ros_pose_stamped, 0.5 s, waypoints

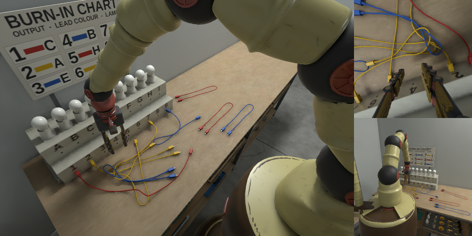R 675 -25 87, -2 2 -100, 58 81 0, 44. Base. Camera 279 290 688, 28 -66 -70, -91 -41 2
pose: {position: {x: 0.6751, y: -0.0251, z: 0.0873}, orientation: {x: -0.306, y: -0.952, z: -0.006, w: 0.010}}
gripper: {position: 0.0440}
base: {forward: 0.0000, left: 0.0000, turn_left: 0.000}

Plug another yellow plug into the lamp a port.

pose: {position: {x: 0.6612, y: -0.1148, z: 0.0874}, orientation: {x: -0.377, y: -0.926, z: 0.001, w: 0.008}}
base: {forward: -0.0001, left: 0.0000, turn_left: 0.000}
